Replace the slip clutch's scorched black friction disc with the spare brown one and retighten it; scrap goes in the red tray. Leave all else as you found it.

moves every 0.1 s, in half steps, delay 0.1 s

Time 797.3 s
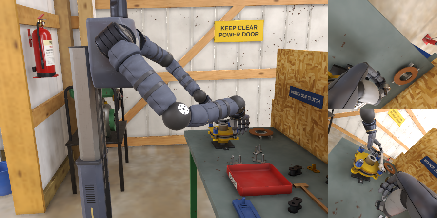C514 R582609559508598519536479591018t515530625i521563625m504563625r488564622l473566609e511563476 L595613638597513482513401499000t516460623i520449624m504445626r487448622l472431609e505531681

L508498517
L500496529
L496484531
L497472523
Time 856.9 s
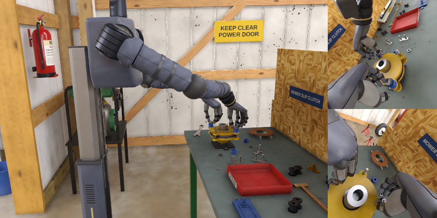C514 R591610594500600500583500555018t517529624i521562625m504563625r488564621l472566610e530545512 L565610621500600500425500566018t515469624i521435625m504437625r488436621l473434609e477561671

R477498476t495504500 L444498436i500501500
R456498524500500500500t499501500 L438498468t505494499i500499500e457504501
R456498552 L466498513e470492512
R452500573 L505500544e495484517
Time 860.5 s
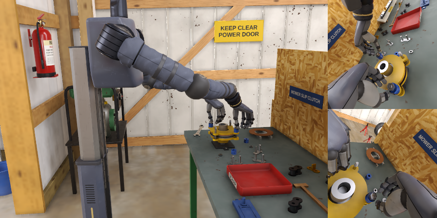C514 R594609589500600500583500555017t515531624i521563625m504563626r487564621l472566610e531545508 L567610619500600500425500566018t515470624i521437625m504437625r488436621l473434609e480562670

hold
L500500502
hold
hold
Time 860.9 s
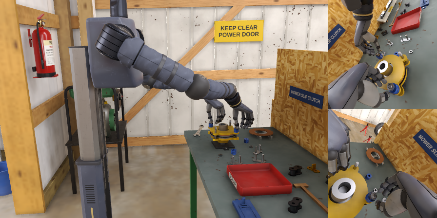C514 R594609589500600500583500555017t515531624i521563625m504563626r487564621l472566610e531545509 L567610619500600500425500566018t515469624i521437625m504437625r488436621l473434609e479561670

L470500463
L441500433
L435498452
L449500490t504496500
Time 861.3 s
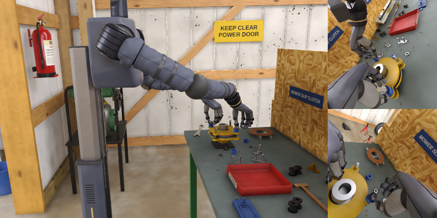C514 R594610589500600500583500555017t515531624i521563625m504563626r487564621l472566610e531545509 L561610613500600500425500566022t511473625i521437625m504437625r488436621l473434609e476563670

L487500525t501499500
L522502546
L545502558
L551502561
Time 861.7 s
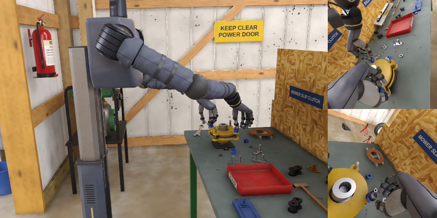C514 R594609588500600500583500555017t515531624i521563625m504563626r487564621l472566610e531545509 L557610614500600499425500567019t515469625i521437625m505435625r488430623l473434609e472561673

R501502506 L543504532m499507499r500502500
L530504496i499506499m500503500
L490500451m500501500
L452496428i500501500
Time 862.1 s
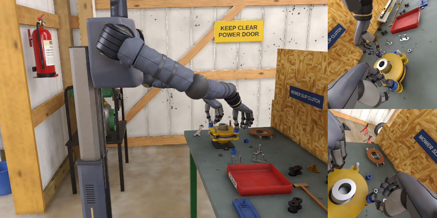C514 R594610589500600500583500555017t515531624i521563625m504563626r487564621l472566610e531545509 L565610621500600500425500566018t515469624i521436626m504436625r488437621l473434609e478560672

L439498451
R497498496 L449500490
L488500529
L522502548
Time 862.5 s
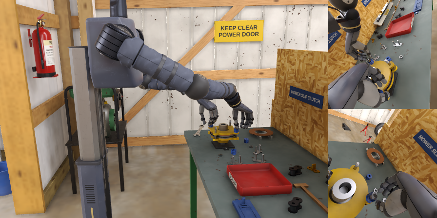C514 R594609589500600500583500555017t515531624i521563625m504563626r487564621l472566610e531545509 L555610611500600500425500566018t515470625i521437626m504437625r488435622l473434609e472562672

L545502560
L551502561
L545504531r500503499
R499500506 L530504498m500503499r500501500
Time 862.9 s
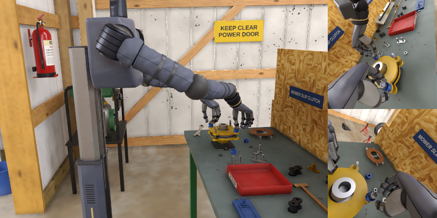C514 R594609588500600500584500555017t515531624i521563625m504563626r487564621l472566610e531545509 L562610619500600500425500567022t515470625i522432627m504435626r488436622l473434609e476558674

L490500453m500501500r500499500e501526475
R499498496 L453496430r500499500
L439496451m500499500
L449498490
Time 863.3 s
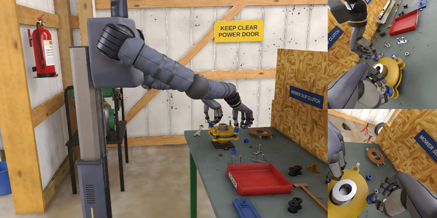C514 R594610590500600500583500555017t515531624i521563625m504563626r487564621l472566610e531545509 L561610613500600500425500566020t513472625i521437626m504437625r488436622l473434609e476562670

L488500529
L522502548
L545502560
L553502560m499502500
